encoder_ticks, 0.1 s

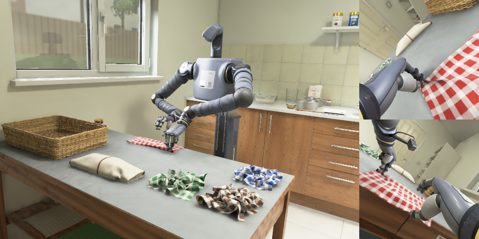R joints 23 46 -85 125 -56 -63 95, 416 -72 54, 65 21 -73, 69 22 69, 60, tips 15 9 125, 24 84 126, 7 85 125, -10 40 66, -22 39 60. L joints 69 40 -105 112 15 -73 100, 524 144 23, 15 2 -99, -98 -11 -15, 0, tips 15 -38 125, 25 -49 125, 7 -52 127, -10 -43 56, -22 -42 51. Torso joints 710. Base. Camera 1388 1188 463, -65 -73 -21, -75 66 4
2311,2573,1083,3468,1407,1329,3129,60,15,9,125,24,84,126,7,85,125,-10,40,66,-22,39,60,2832,2508,856,3321,2222,1219,3186,0,15,-38,125,25,-49,125,7,-52,127,-10,-43,56,-22,-42,51,710,0,0,2048

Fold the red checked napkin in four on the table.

2264,2505,1039,3402,1240,1278,3185,60,15,9,125,24,84,126,7,85,125,-10,40,65,-21,40,59,2833,2509,856,3321,2222,1219,3185,0,21,-80,102,17,-30,116,4,-30,113,-10,-43,55,-22,-42,51,709,0,0,2048
